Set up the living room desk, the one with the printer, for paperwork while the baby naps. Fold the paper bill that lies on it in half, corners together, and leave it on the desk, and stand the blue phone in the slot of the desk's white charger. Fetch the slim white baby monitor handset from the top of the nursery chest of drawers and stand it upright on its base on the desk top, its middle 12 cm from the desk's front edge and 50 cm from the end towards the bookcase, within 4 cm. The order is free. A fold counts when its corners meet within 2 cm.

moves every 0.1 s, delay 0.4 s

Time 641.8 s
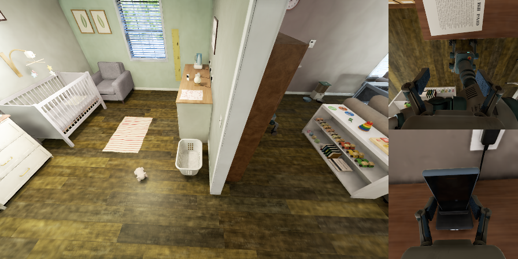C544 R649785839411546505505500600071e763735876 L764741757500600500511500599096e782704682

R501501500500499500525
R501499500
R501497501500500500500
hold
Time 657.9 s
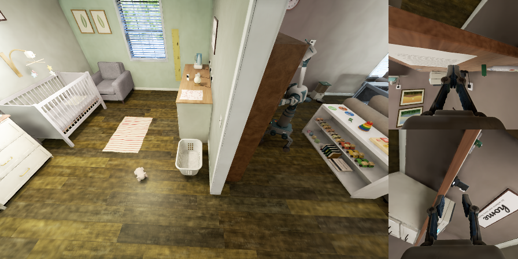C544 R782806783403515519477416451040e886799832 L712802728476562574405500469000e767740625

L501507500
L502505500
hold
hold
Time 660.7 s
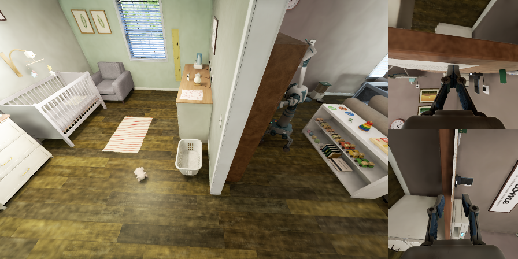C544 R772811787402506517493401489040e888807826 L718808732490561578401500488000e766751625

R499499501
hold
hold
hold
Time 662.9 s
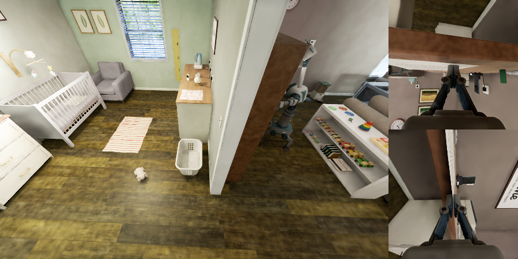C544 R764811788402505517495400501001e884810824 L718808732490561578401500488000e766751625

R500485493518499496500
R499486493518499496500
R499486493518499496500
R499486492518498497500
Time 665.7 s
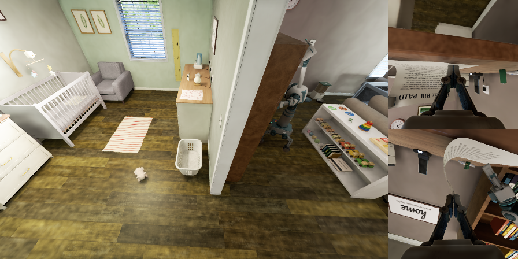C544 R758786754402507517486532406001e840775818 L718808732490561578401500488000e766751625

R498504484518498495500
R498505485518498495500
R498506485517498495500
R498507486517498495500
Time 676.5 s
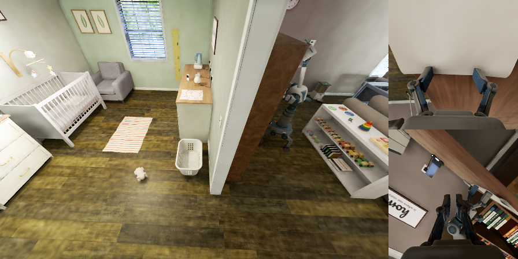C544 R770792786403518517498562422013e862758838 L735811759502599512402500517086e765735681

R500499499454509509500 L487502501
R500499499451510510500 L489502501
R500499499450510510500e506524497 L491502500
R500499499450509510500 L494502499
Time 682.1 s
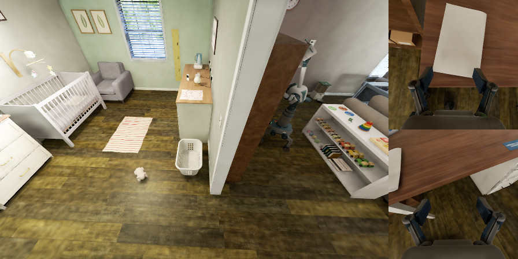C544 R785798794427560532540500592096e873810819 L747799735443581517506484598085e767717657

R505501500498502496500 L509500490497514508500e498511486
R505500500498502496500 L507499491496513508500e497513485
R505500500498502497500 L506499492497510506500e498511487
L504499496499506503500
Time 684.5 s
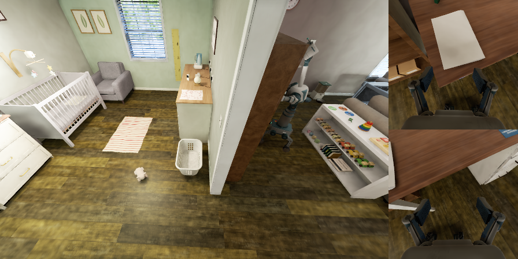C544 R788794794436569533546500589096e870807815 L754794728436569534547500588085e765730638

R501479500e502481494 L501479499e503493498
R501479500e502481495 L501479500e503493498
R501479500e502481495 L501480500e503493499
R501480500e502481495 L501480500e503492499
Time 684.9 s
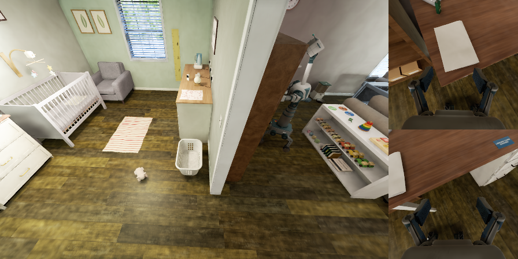C544 R788784794435569533546501589096e870799812 L754785728436569534547500588085e766730635

R501480500e502481495 L501479500e503492499
R501480500e502481495 L501480500e503492500
R501479500e501481495 L501480500e503492500
R502481500e502482495 L501481500e503492500
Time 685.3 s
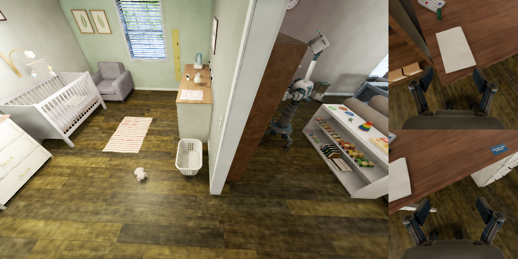C544 R788775794435569533546501589096e871790810 L754775728436569534547500588085e768726633

R501481500e502482495 L501481500e503493500
R501480500e501481494 L501479500e503493500
R501480500500501499500e501481494 L502479500e503493500
R501479500e501481494 L502479500e503494500
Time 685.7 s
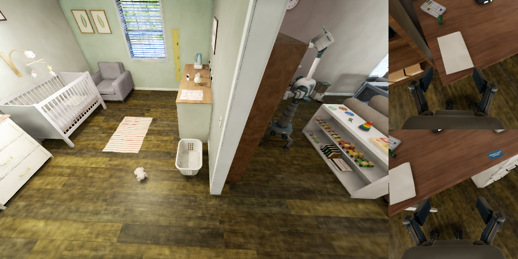C544 R788766794436569533546501589096e872782808 L754767728436569534547500588085e769722632

R501479500500500500500e501482494 L501479500e504496501
R502482500e502484493 L501482499e504499501
R501486500e504486493 L501487500500499499500e505502501
R501491500500500500500e502492493 L501492500e504509502
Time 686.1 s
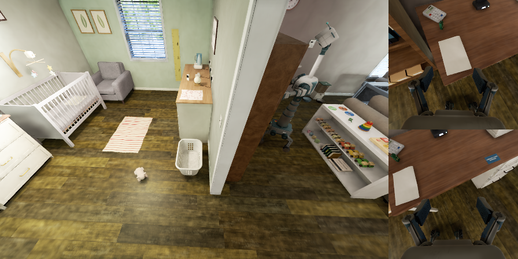C544 R788758794436569533546500589096e873774806 L754758728436569534547500588085e771719632

Re500499495 Le503512501
R501499500
hold
L501497500
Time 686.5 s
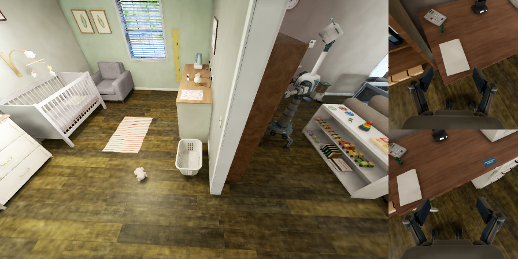C544 R788751794436570533546500589096e874767803 L754751728437570534546500589085e773718632

hold
Le501507501
Le505523503
L502499500e510538506
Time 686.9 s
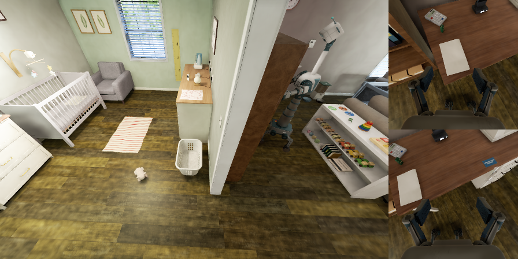C544 R788751794436570533546500589096e875767802 L753751728437570533546499589085e773721632

Le513543509
Le515544511
L501499500499500501500e518544514
Le521543517
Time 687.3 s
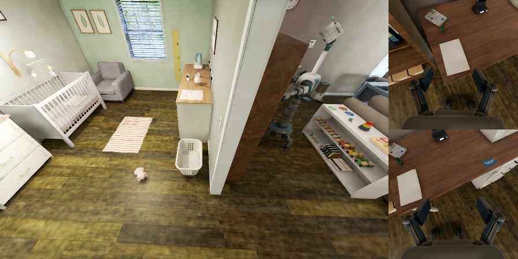C544 R788751794436570533546500589096e875767802 L753751728437570534546499589085e774725632

L501499500e524542520
L502500500500500500500e526541523
Le528538526
Le531535530
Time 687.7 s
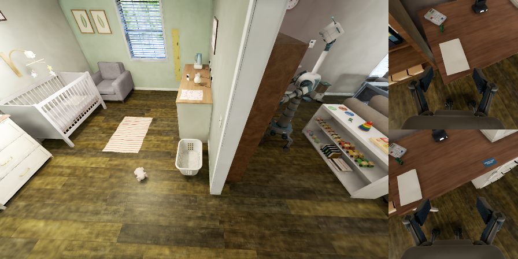C544 R788750794436570533546500589096e875767802 L754751728437570534547500588085e781744637

Le533532533
L502499500e535528535
Le536524537
L502498501e537519540
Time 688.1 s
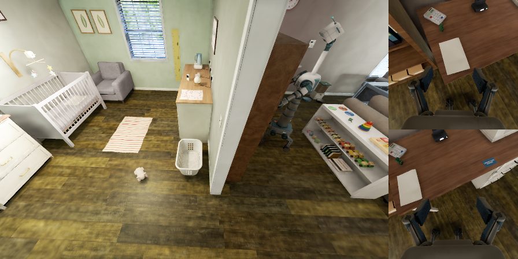C544 R788751794436570533546500589096e875767802 L753751728437570534547499588085e791761646

Le537513541
Le526507529
hold
hold
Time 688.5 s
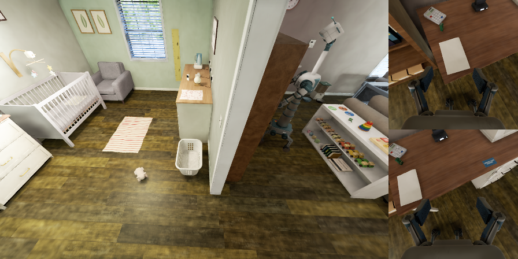C544 R788750794436570533546500589096e875767802 L753751727437570534547499588085e806774661

L501498500500500500500
hold
Re499502496
Re496509484
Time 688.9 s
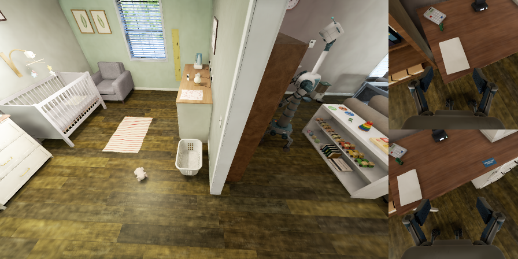C544 R788750794436570533546500589096e875767802 L754751728437570534547500588085e817778673

Re494515471 L500498499
Re492517464
Re491515463
R501499499e491513462
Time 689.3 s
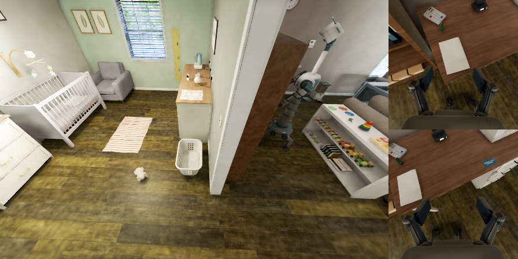C544 R788750794436570533546500589096e874768801 L754751728437570533547500588085e817778673

Re493508473
hold
hold
hold
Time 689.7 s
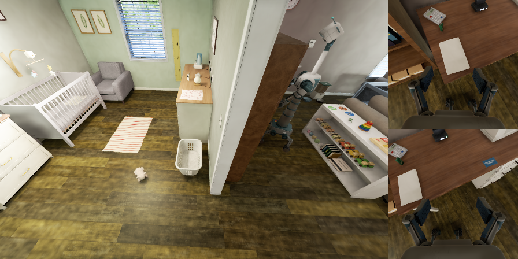C544 R788750794436570533546500589096e872774787 L754751728437570533547500588085e817778673

B500501501
B501502505
B503505511
B505508518
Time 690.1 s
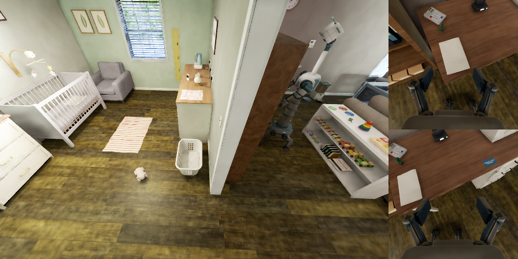C544 R788750794436570533546500589096e870776780 L753751728437570533547500588085e817778673

R499499498 B506511524
B507514531
B509517537
B510520543
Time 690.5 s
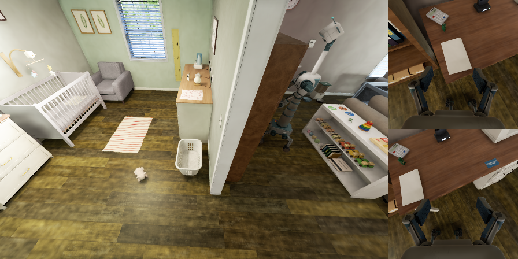C544 R785750791435569531544500590096e868776779 L752751724436570532545500590085e816778671

B511522549
B513524554
B514526559
B514529564
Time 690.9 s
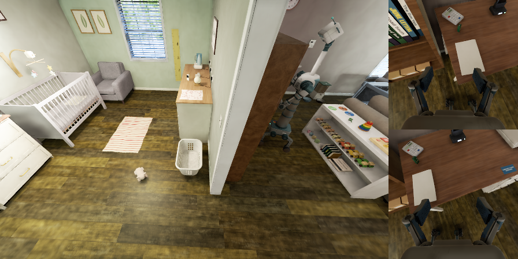C544 R773750779433570526536500593096e856776773 L745751709433570526537500593085e814778661

B515531568
B516532572
B517534575
B517536578
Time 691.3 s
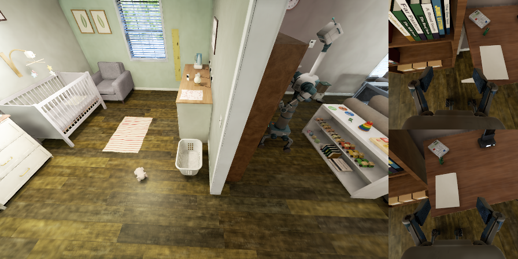C544 R749751748429570513519500598096e835776760 L735751674430570514519500598085e812778642

B517537580
B518537582
B518537584
B518538585
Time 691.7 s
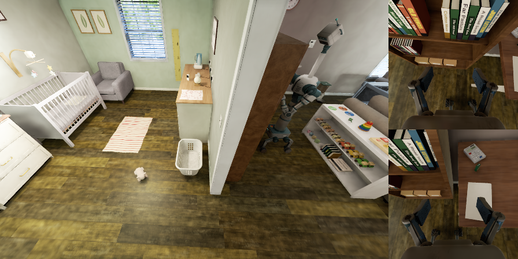C544 R730751706428570497497500600096e811776737 L732751631428570498497500600085e814778618

B518539584
B518538584
B518538583
B518537582
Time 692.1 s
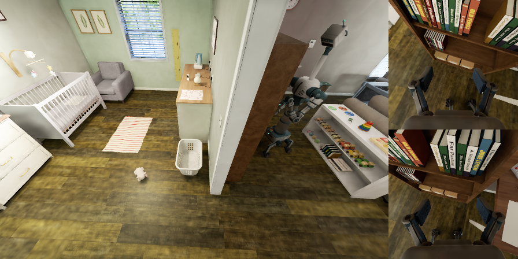C544 R720750661431570482475500597096e791776706 L739751589431570482475500597085e823778590

B518536580
B517535578
B516534575
B516533571
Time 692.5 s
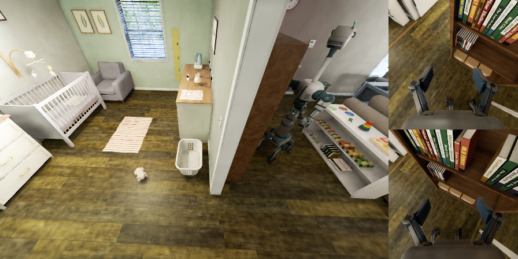C544 R723750602439570463448500586096e778776669 L761751538438570463449500586085e839778566

B515531567
B514528563
B513526559
B512524554
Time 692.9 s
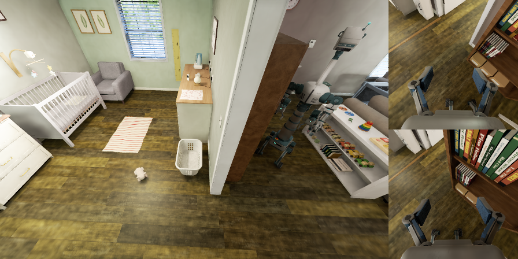C544 R737751555449570450430500571096e775776633 L790751502449570450430500572085e859778547

B511522548
B510519543
B509516537
B507513530
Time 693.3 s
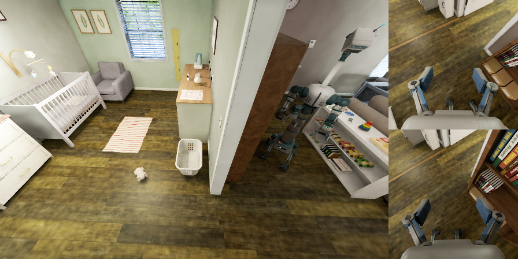C544 R757750521459570441418500557096e780776604 L818751478459570441418500557085e878778535

B506510524
B504508517
B503505511
hold
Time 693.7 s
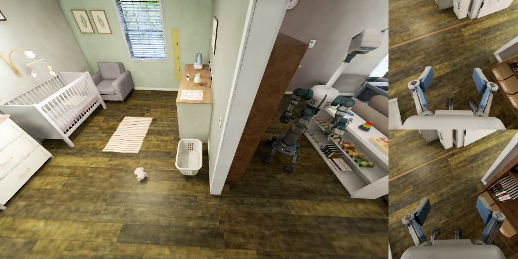C544 R773750501467570436411500546096e786776585 L839751466466570437412499547085e892778530

hold
hold
hold
hold
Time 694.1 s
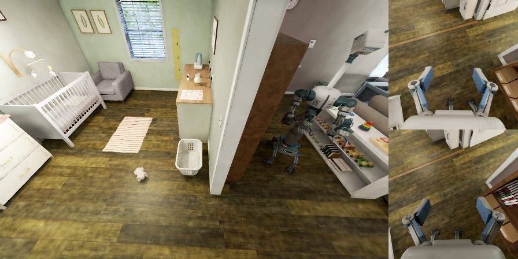C544 R780750494470570435409500542096e789776577 L847751462469570435409500542085e898778528

hold
hold
B503501499
B508503497
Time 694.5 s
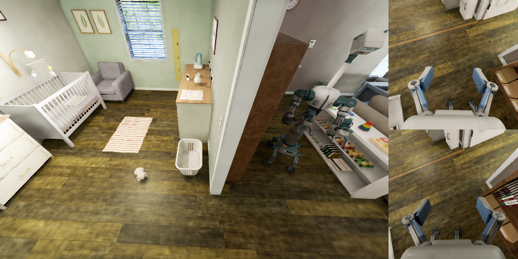C544 R779750494470570435409500542096e789776577 L847751463469570435409500542085e898778528

R500499500 L500499500 B514506495
B519509493
B525512491
B530514490
B535516488
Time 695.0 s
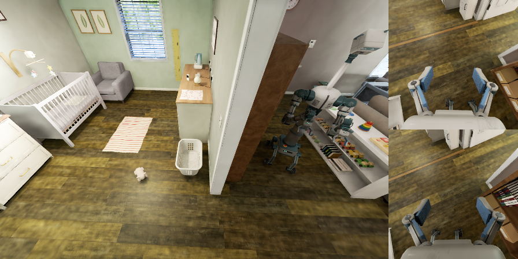C544 R779750493470569435409500542096e789776576 L846750462469570435410500543085e898778526

B540518486
B545519484
B549521483
B553523482
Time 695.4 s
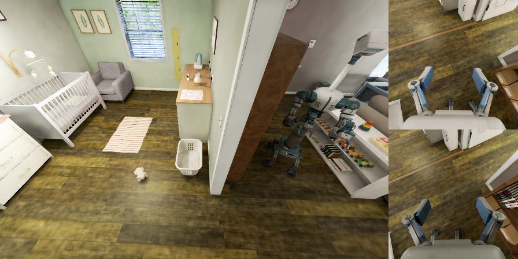C544 R776750484468569436411500545096e788776566 L842751450468570436411500545085e896778514

B556525481
B559526479
B561527478
B563528478
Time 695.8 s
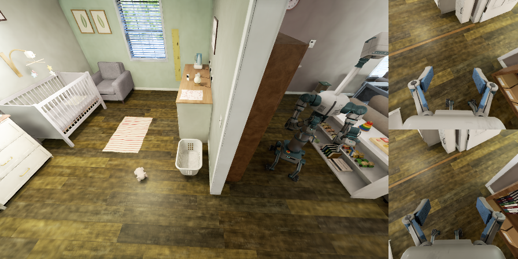C544 R771750470465569437412500548096e786776549 L836751434465570437413500549085e892778492

B565529478
B567529477
B567529476
B567529476
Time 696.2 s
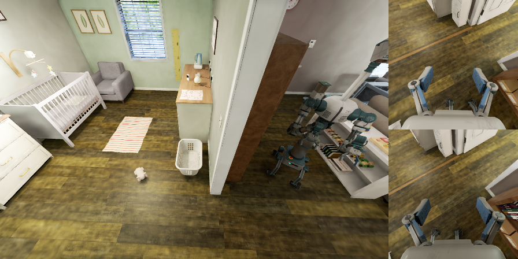C544 R762750449462570439415500553096e782776526 L825751409461570440416500554085e884778463

B567529477
B566529477
B565528477
B563527478
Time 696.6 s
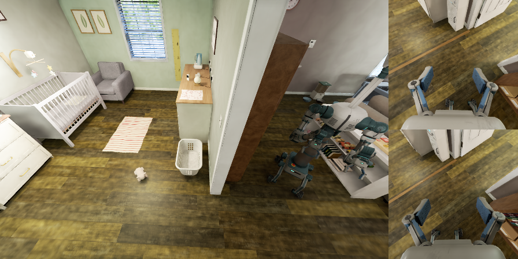C544 R751750425458570442419500559096e776776501 L811751381457570442420500559085e873778430

B560526479
B557526480
B555524481
B551523482
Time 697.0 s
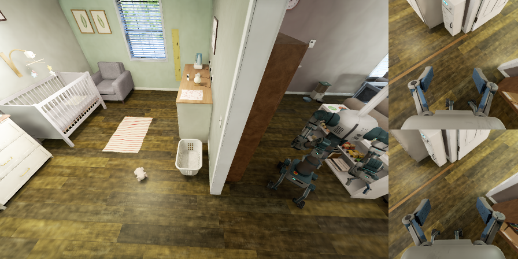C544 R736750399453570446424500565096e768776476 L792751350453570446425500566085e860778399

B547521484
B542519485
B538517487
B533515488
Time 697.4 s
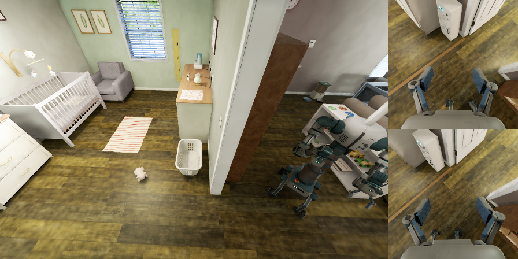C544 R723750380450570449429500570096e760776455 L776751327450570449429500570085e847778372

B528512490
B522510492
B517508494
B512505496
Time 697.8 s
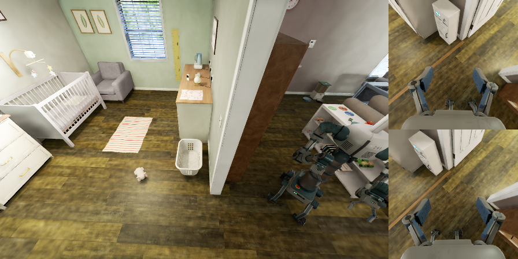C544 R713750366448570451432500573096e753776439 L763751311447570452432500573085e836778352

B506502498
B503501498
B506502496
B512503493
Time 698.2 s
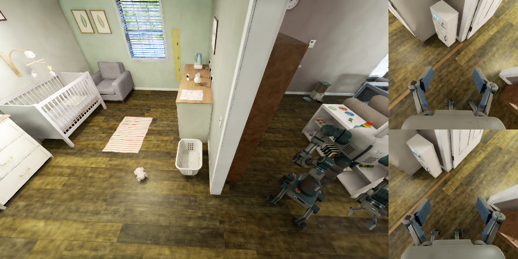C544 R707751359446570452434500575096e749776431 L756751303446570453434500575085e829778342

B519504488
B525506484
B531507481
B537508477
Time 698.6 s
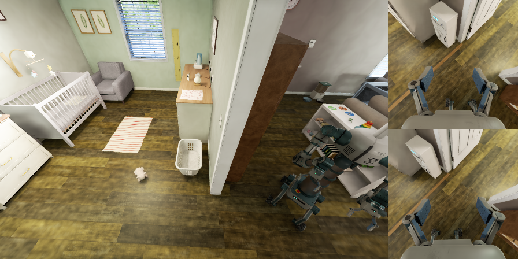C544 R705750358446569453434500576096e747776429 L754750302445570453435500576085e827778340

B543509473
B547509470
B552510468
B556511465
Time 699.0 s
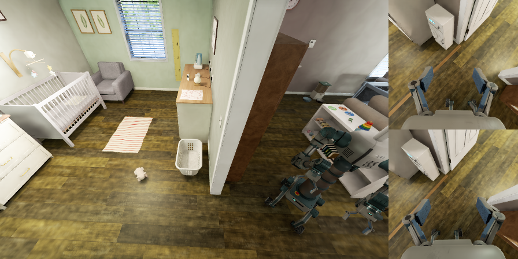C544 R696750355444570455438500578096e742776424 L742751296444570456438500579085e817778331

B560512463
B563512461
B566513459
B568513457
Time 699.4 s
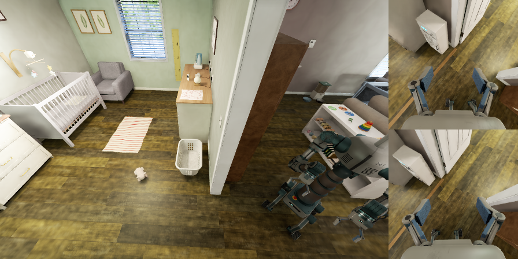C544 R678750351440570460445500584096e730776416 L719751288440570461445500584085e797778316

B570513456
B571513456
B572514455
B572514455
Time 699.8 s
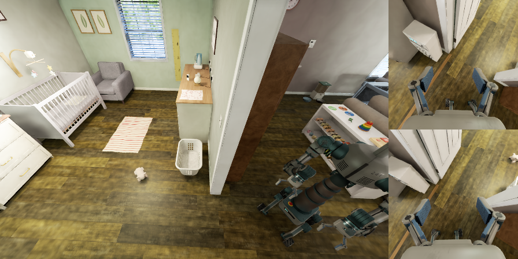C544 R654750347436570468455500589096e713776406 L687751280436570468456500590085e768778299

B571514456
B569513457
B568513458
B566512459
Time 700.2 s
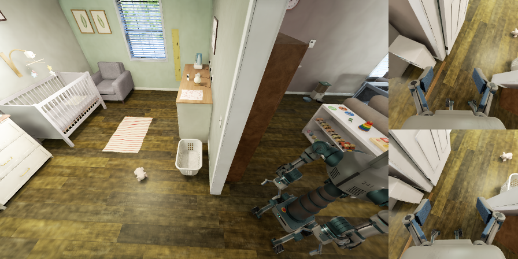C544 R626750347432570477468500595096e692776398 L649751276432570477468500595085e732778284

B563512461
B559511463
B555511465
B551510468
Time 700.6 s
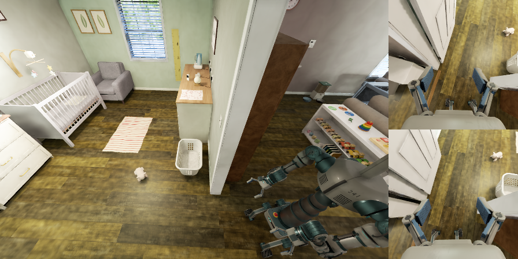C544 R598750351430570486481500598096e671776392 L612751277430570487481500598085e696778274

B546510471
B541509475
B535508478
B530506481
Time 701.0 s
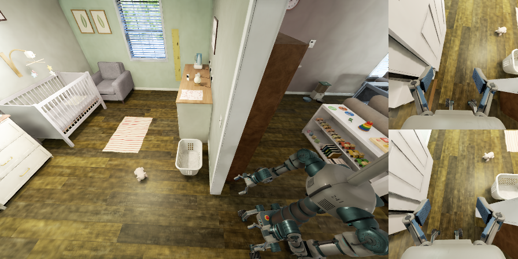C544 R575750357428570494492500600096e652776389 L581751282429570495492500600085e663778270

B524505485
B518504489
B511503493
B505501497
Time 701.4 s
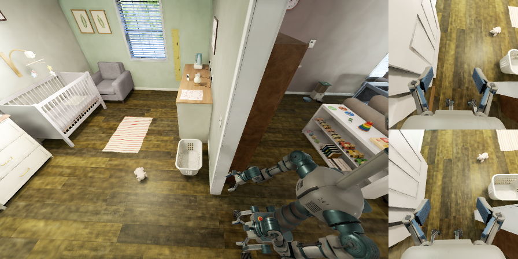C544 R559751362428570500500500600096e639776389 L559751288429570500500500600085e641778269

hold
hold
hold
hold
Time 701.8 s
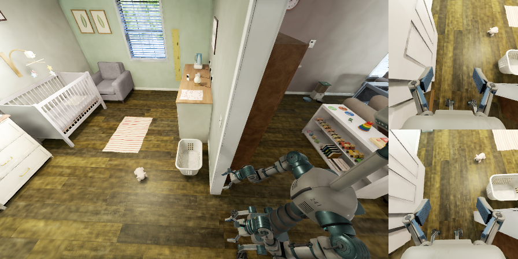C544 R552751366428570502503500600096e633776389 L550751291429570503504500600085e630778269

hold
hold
hold
B501500500
